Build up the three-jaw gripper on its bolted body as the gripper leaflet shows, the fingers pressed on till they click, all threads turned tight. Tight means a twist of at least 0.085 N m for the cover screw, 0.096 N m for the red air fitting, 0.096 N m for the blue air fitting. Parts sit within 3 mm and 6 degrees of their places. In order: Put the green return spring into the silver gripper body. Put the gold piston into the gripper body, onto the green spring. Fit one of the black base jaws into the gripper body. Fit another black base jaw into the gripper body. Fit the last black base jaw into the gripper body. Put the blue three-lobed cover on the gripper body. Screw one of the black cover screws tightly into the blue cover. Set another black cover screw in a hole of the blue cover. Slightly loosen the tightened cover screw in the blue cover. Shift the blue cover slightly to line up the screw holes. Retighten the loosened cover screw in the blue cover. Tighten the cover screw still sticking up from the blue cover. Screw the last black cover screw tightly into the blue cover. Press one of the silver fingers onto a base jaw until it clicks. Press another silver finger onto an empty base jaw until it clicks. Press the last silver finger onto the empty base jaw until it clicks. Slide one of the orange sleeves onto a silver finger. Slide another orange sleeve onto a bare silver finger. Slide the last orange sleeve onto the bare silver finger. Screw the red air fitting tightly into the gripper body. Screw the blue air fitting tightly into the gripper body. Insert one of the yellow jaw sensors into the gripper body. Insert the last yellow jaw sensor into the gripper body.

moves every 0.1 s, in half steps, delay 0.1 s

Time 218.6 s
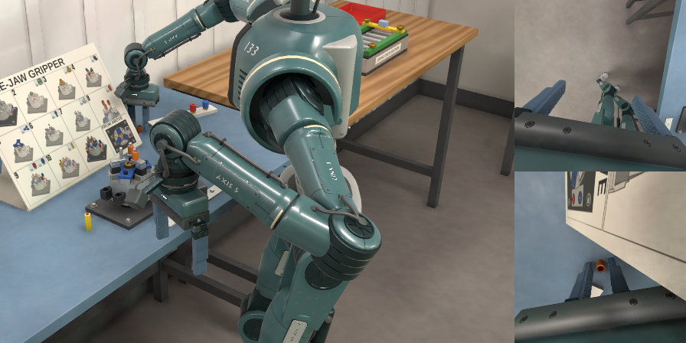C529 R420733730500600500401500516026e486640738 L472677504501600500442500581110e536654480

hold
R500500500
R500500500500502500484
hold
R500500500500500500500
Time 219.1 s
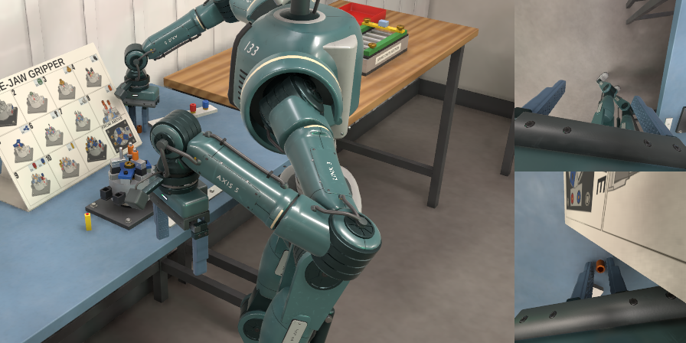C529 R420733730500600500401500517018e485640738 L472677504501600500442500581110e536654480

hold
hold
hold
R500490500
R500476500
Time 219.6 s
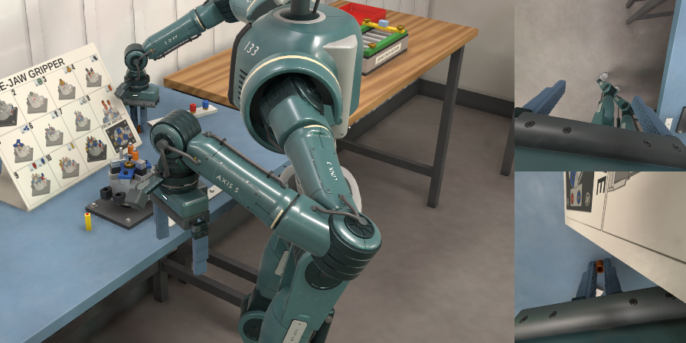C529 R420733730500600500401500517013e485640738 L472677504501600500442500581110e536654480

R500452500
R500430500
R500406500
R501390498
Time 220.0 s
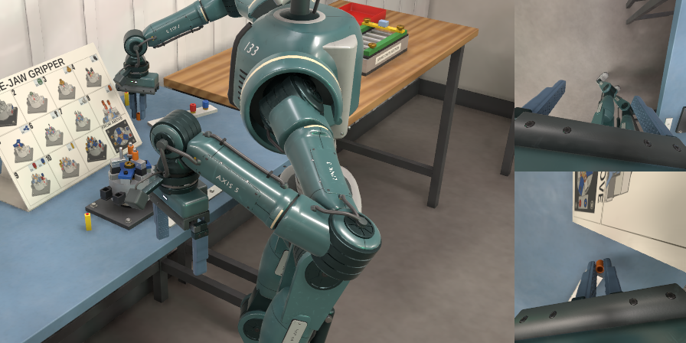C529 R420720730500600500401500516013e489637739 L472677504501600500442500581110e536654480

R501382492
R502382482
R504398453
R504420421e489478494
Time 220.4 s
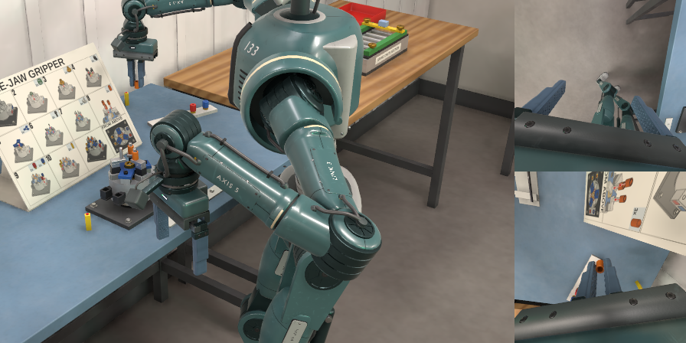C529 R420695727499600500401499517013e495632741 L472677504501600500442500581110e536654480

R505454394
R506482379
R505498375
R505500375
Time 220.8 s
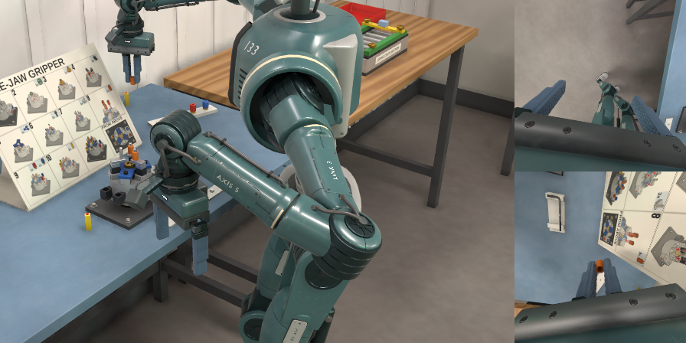C529 R422686701500600501401500517013e487629739 L472677504501600500442500581110e536654480

R507500375
R508500374498498499500e436488465
R505500375498496499500e427484454
R505500375498496499500
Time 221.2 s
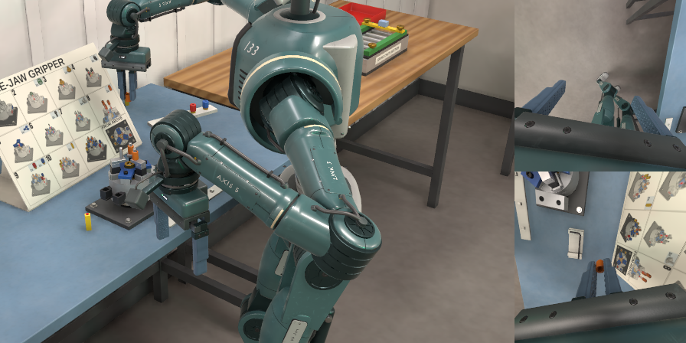C529 R423686677500600501401500516013e477628733 L472677504501600500442500581110e536654480

R506500373498494499500
R507500375500492500500
R508500380500492500500
R506502384497492501500e438492417
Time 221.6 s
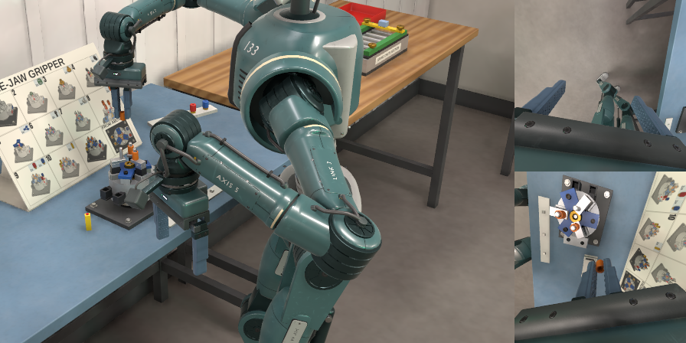C529 R425686649501600501401500511013e460626719 L472677504501600500442500581110e536654480

R505504400497494501500
R504506421498496499500
R502512452
R502516477500498500500
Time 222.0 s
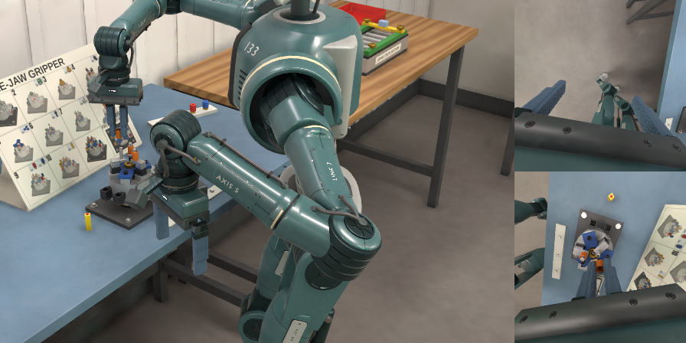C529 R426688629501600500400501507013e447626701 L472677504501600500442500581110e536654480

hold
hold
hold
hold
R500502500
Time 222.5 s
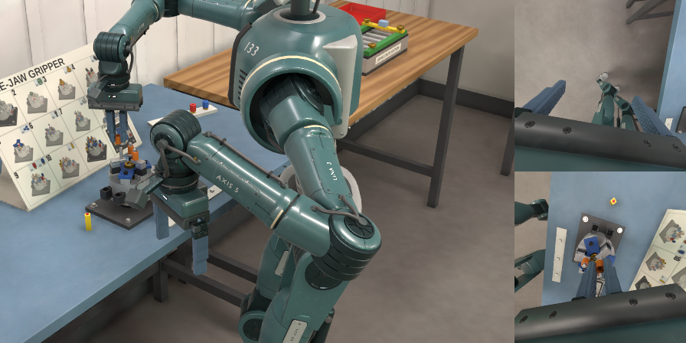C529 R426689628501600500400501506013e447626700 L472677504501600500442500581110e536654480

R500504500
R499508502
R499508504
R501508504
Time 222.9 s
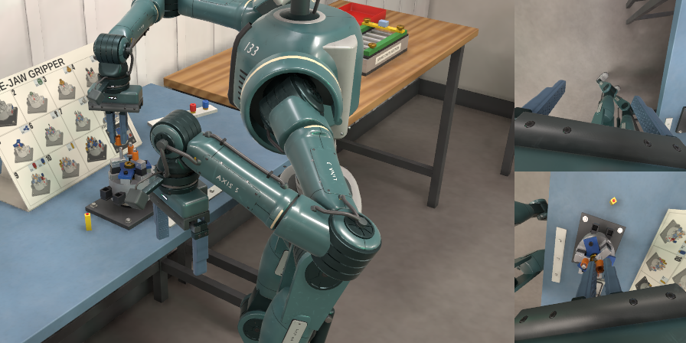C529 R426691628501600500400501506013e447627700 L472677504501600500442500581110e536654480

R502510505
R502510505
R501508504
R501508504
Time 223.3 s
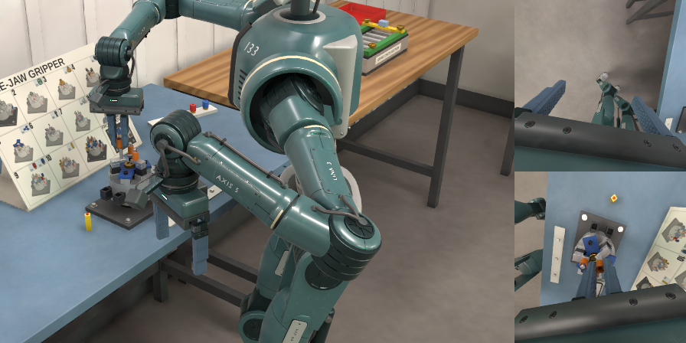C529 R427693629501600500400501506013e447628701 L472677504501600500442500581110e536654480

R501510504
R502510505
R501512503
R498512499
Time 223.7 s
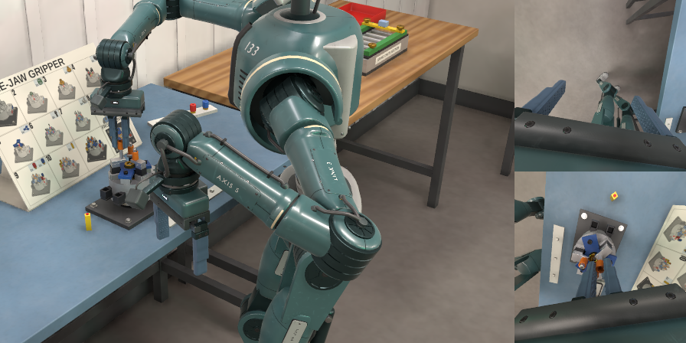C529 R427695630501600500400501506013e447629702 L472677504501600500442500581110e536654480

R499506497
hold
R500504500
R500510500
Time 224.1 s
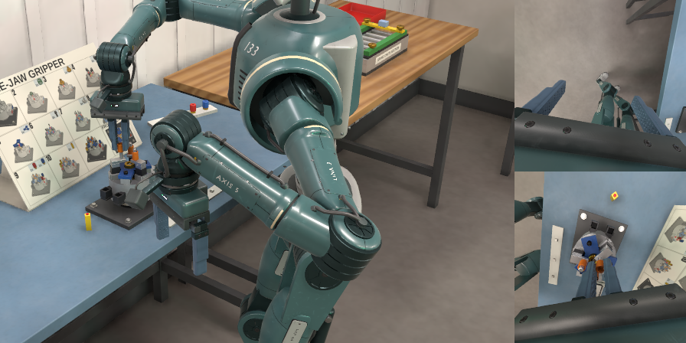C529 R427696630501600500400501506013e447630702 L472677504501600500442500581110e536654480

R500512500
R500512500
R500512500
R500512500
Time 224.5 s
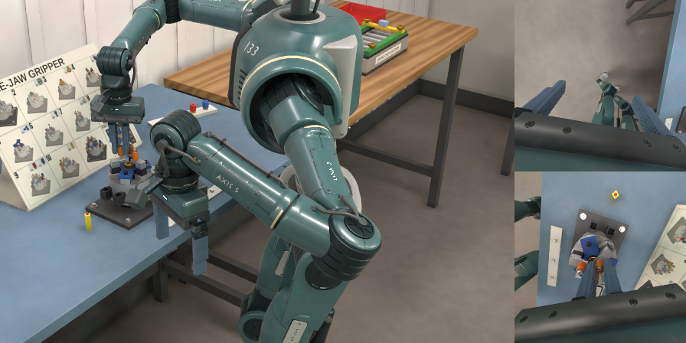C529 R427698630501600500400501506013e447631702 L472677504501600500442500581110e536654480

R500510500
R500510500
hold
hold
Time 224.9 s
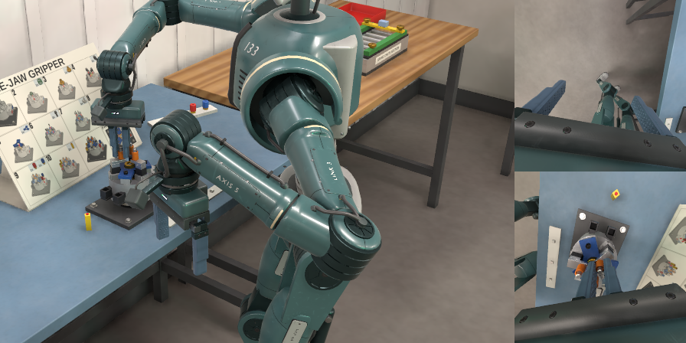C529 R427700630501600500400501506013e447632702 L472677504501600500442500581110e536654480

hold
R500500500
hold
hold
hold
R500500500500500500510
R500500500500500500506
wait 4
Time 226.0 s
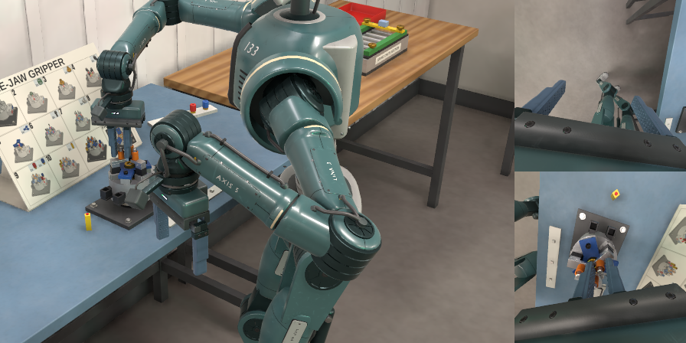C529 R427700630501600500400501506019e447632702 L472677504501600500442500581110e536654480

R500498500
R500490500
R499474502
R502452507
R507444528
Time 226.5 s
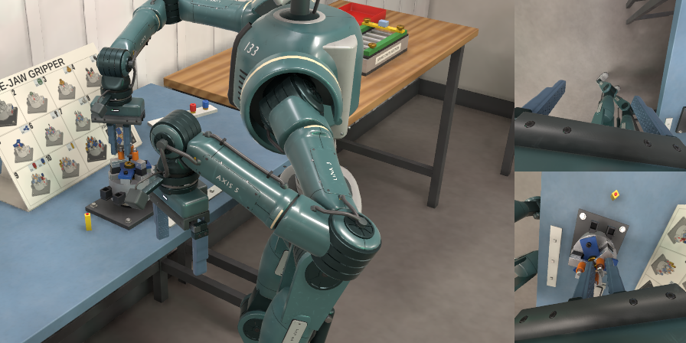C529 R427697630501600500400501506019e447631702 L472677504501600500442500581110e536654480

R515460567500502500500
R522482601
R525494617
R526498619
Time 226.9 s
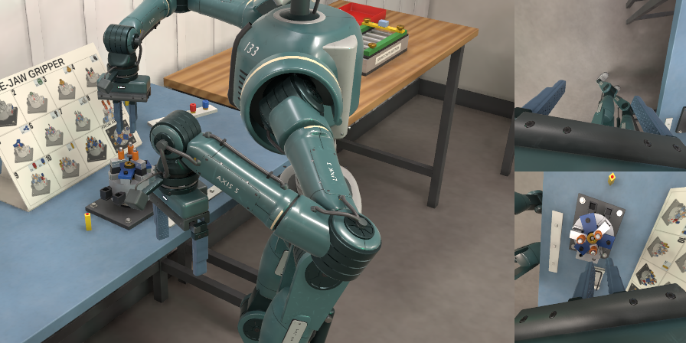C529 R430689643500600500400500507019e455627714 L472677504501600500442500581110e536654480

R526500619500502500500e596500584
R528502622
R528500622
R528500620503502499500
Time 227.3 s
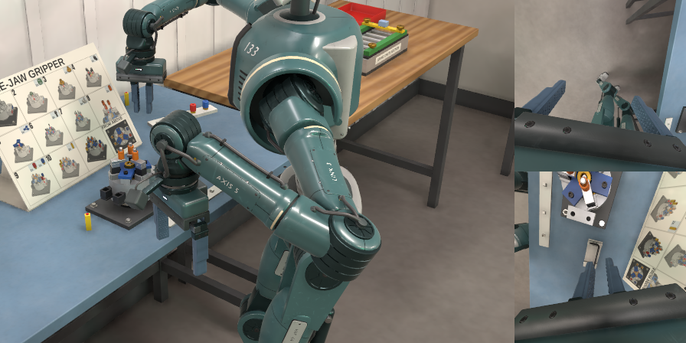C529 R436689673500600499400500508019e483629737 L472677504501600500442500581110e536654480

R526502619
R526502621
R526500621
R526502619500502500500
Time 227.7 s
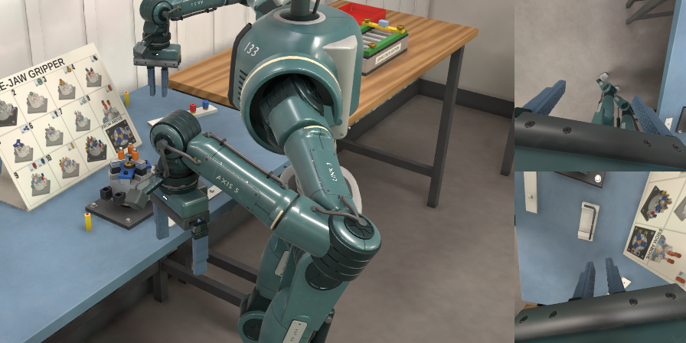C529 R441689696500600500400500509019e500631743 L472677504501600500442500581110e536654480

R526504619
R526510619
R525520617503502499500
R526532615e546508495
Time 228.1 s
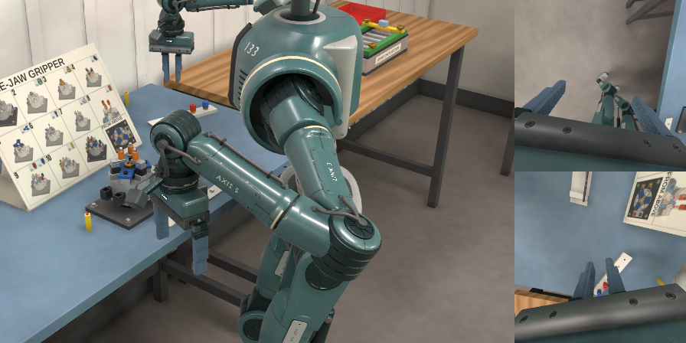C529 R447690725500600499400500510019e522633744 L472677504501600500442500581110e536654480

R525546610502502501500e536510493
R523554605
R520558600
R520560589
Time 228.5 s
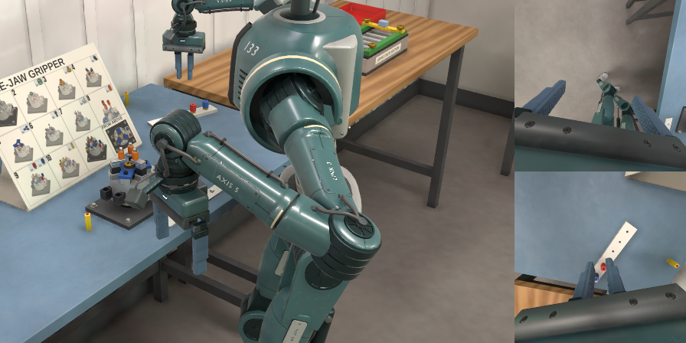C529 R452699746500600500401500511019e527635744 L472677504501600500442500581110e536654480

R515556573
R508546549
R504534525502502501500
R502522507
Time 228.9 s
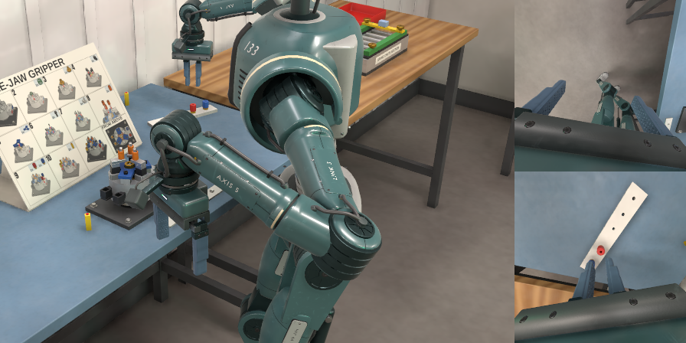C529 R456711762500600500401500511019e526634744 L472677504501600500442500581110e536654480

R499510502
R500502500500500500500
hold
R500500500
R498500499500500500509
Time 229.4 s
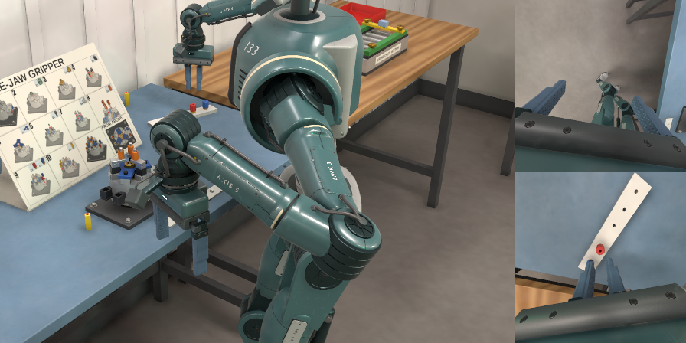C529 R456714763500600500401500512019e525634744 L472677504501600500442500581110e536654480

hold
R500500500
hold
R500504500
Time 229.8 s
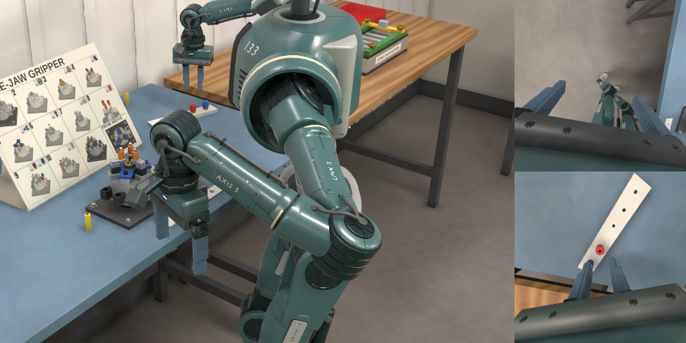C529 R456714763500600500401500512028e525634744 L472677504501600500442500581110e536654480

R499514497
R498530495
R499550491
R499558491
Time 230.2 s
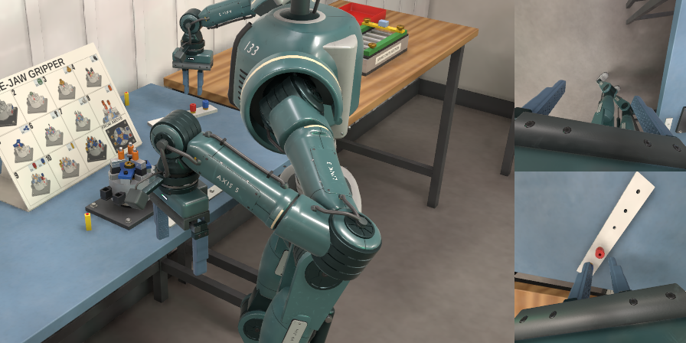C529 R455720762500600500401500512028e522634744 L472677504501600500442500581110e536654480

R498546495
R498528499
hold
hold
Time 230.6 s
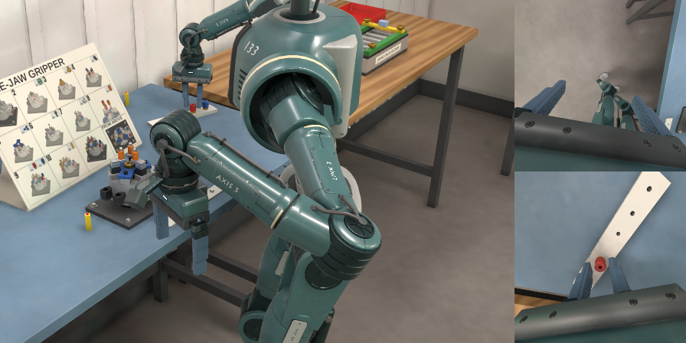C529 R455727762500600500401500512028e519634744 L472677504501600500442500581110e536654480

hold
hold
R500500500500500500485
hold
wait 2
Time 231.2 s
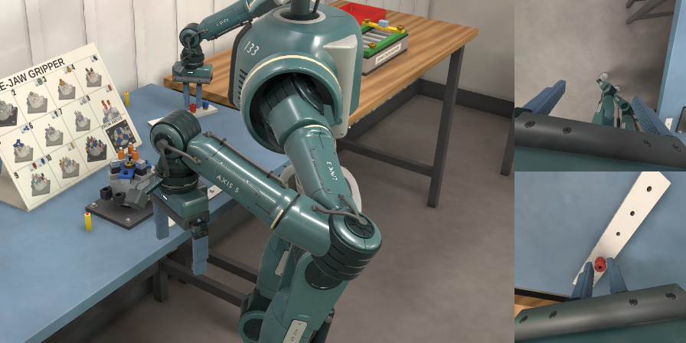C529 R455727762500600500401500512019e518634744 L472677504501600500442500581110e536654480

hold
hold
R500490500
R500476500
R501454498
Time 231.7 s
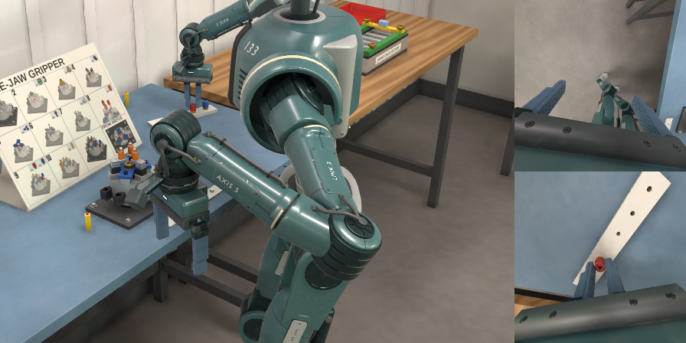C529 R455726762500600500401500512018e520634744 L472677504501600500442500581110e536654480

R500434494e534506495
R497424467500502500500
R494422439
R492428415501504498500
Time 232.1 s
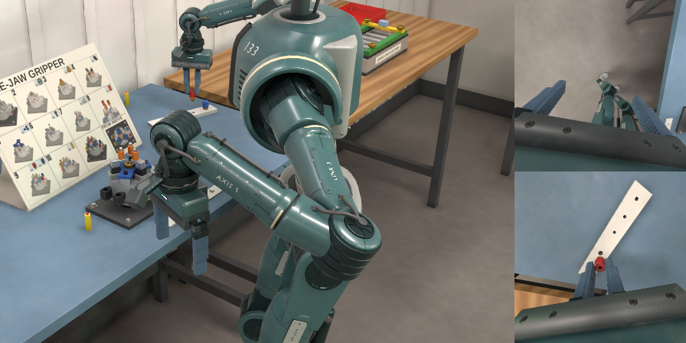C529 R455713758499600500401499513018e526635744 L472677504501600500442500581110e536654480

R490436399499506497500
R489450390498506499500
R489462384498506499500
R487472379498506499500
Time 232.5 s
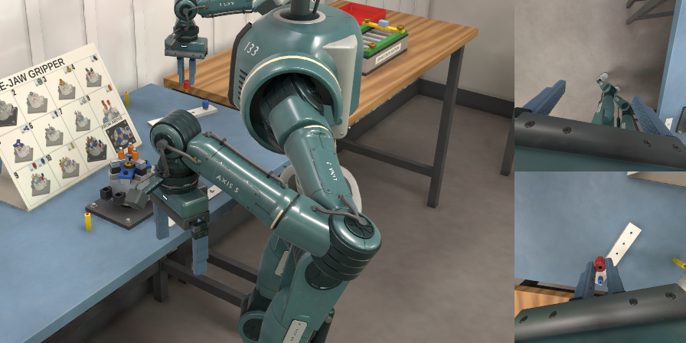C529 R453698735500600501401499517018e527634744 L472677504501600500442500581110e536654480

R486482376500506500500
R488492377500506500500
R487498379498506499500
R488502377498506499500
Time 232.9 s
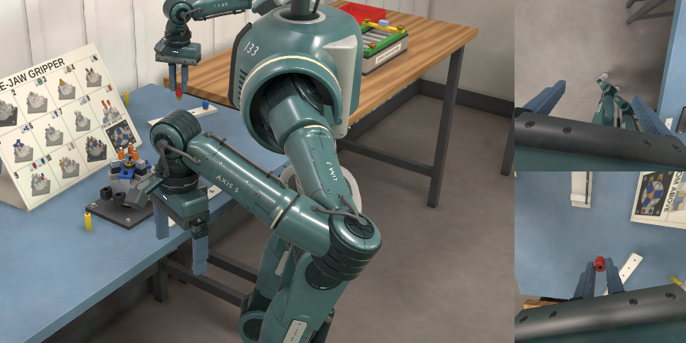C529 R450695712500600501402499521018e518633745 L472677504501600500442500581110e536654480

R488502377498506499500e398490488 Le500498500
R488500377498506499500
R487498379500506500500
R488504377500506500500
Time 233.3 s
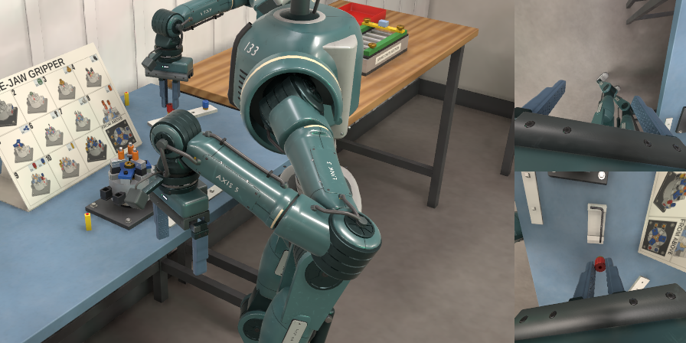C529 R448695685500600501403500525018e496631742 L472677504501600500442500581110e536654480

R488508377497508501500
R488518382497508501500e388502427
R489526390498506499500e398506422
R489530409500504500500e419510428
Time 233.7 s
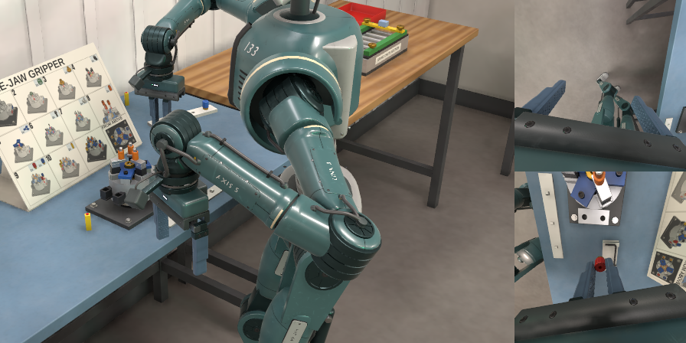C529 R445697659500600501405500530018e470630729 L472677504501600500442500581110e536654480

R492534432499504502500
R497532461
R497522484
R499512496498500499500
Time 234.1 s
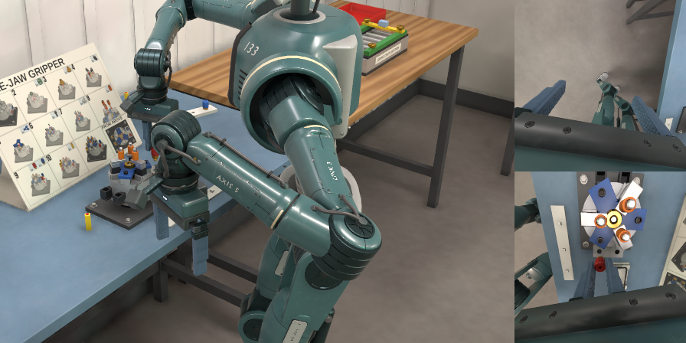C529 R444704643500600502405500533018e456634716 L472677504501600500442500581110e536654480

hold
hold
hold
R499502502
R497504501
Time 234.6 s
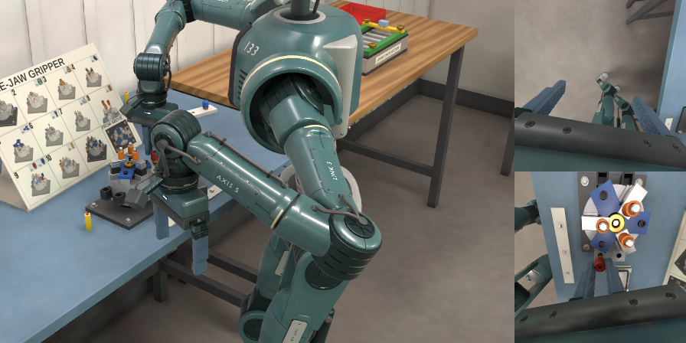C529 R444705642500600501405500533018e456635715 L472677504501600500442500581110e536654480

R498506499
R500508500498500499500
R500510500
R499512502
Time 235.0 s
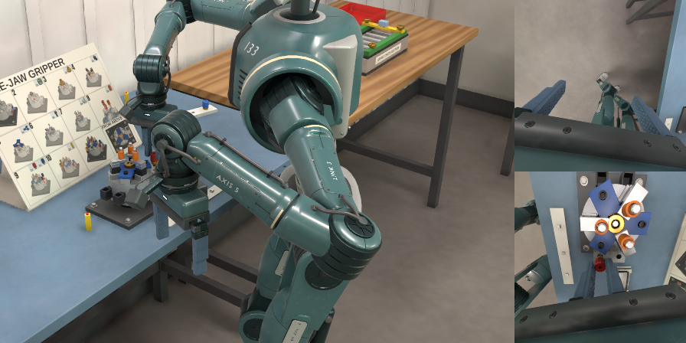C529 R444707643501600500406501533018e456636716 L472677504501600500442500581110e536654480

R500512500
R500510500
R500510500
R500512500
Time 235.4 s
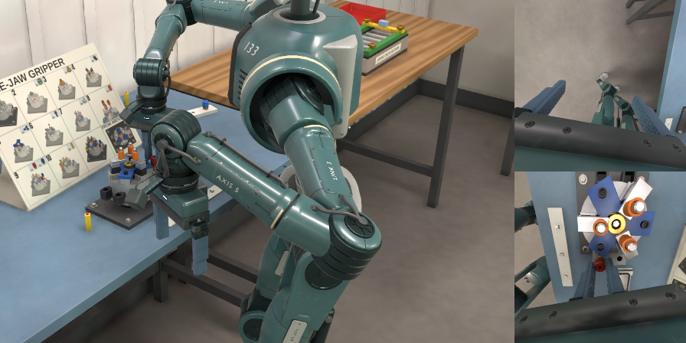C529 R444709643501600500405501533018e456637715 L472677504501600500442500581110e536654480

R500512500
hold
R497500501
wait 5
R497500501499550502500
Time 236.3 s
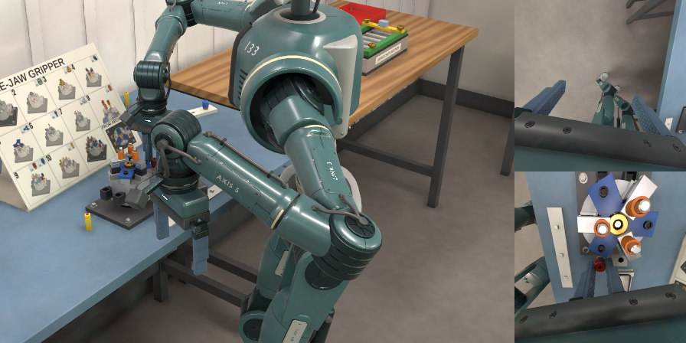C529 R444710643501600500405501533018e456637715 L472677504501600500442500581110e536654480

R500500500501590503500
R500500500502566501500
R500500500500524500500
hold
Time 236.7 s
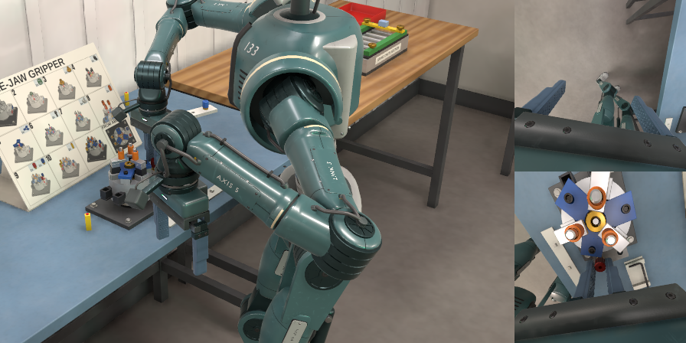C529 R444710643500600500427500568018e456639715 L472677504501600500442500581110e536654480

hold
R498506495500498500510
R495510490
R496508486
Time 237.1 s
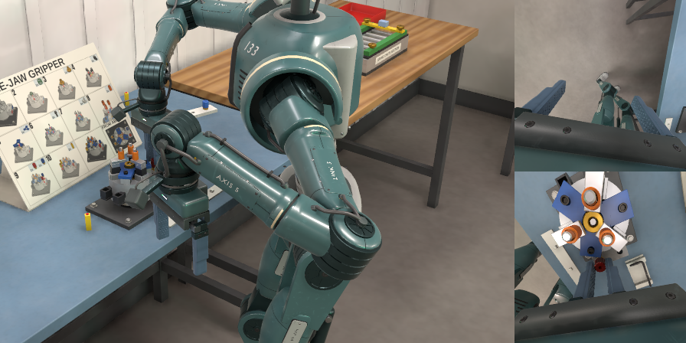C529 R444711642500600500428500570027e456640714 L472677504501600500442500581110e536654480

R499502489
R513500505
R522500522500500500491
R514500528
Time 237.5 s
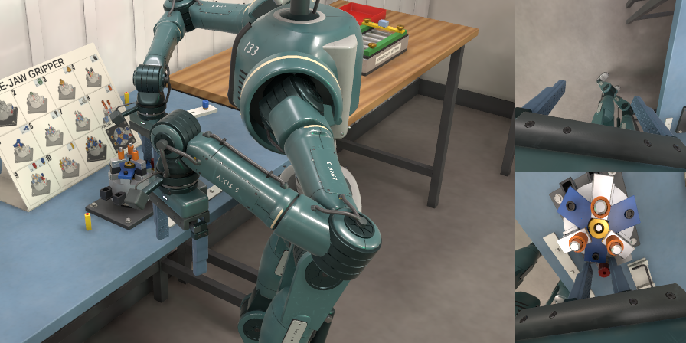C529 R444711642500600500428500570028e457640716 L472677504501600500442500581110e536654480

R495500520
R480498497
R470498481e481494476
R479500476
